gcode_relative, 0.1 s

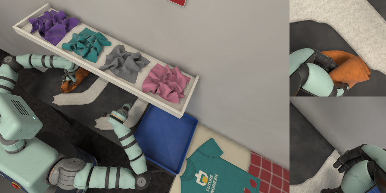R 524 -280 902, 8 0 -100, 100 0 8, 43, tips 13 12 104, 18 67 105, 3 68 105. L 514 174 858, -49 64 -59, -36 46 81, 10, tips 13 -29 103, 18 -51 105, 4 -52 105. Base. Camera 230 -444 1776, 45 12 -89, 46 -88 12

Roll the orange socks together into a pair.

T1 G91 G1 X0.0 Y0.0 Z0.0 A0.0 B0.0 C0.0 S43.0
T2 G91 G1 X3.3 Y-3.3 Z-2.2 A0.0 B0.0 C1.8 S6.8
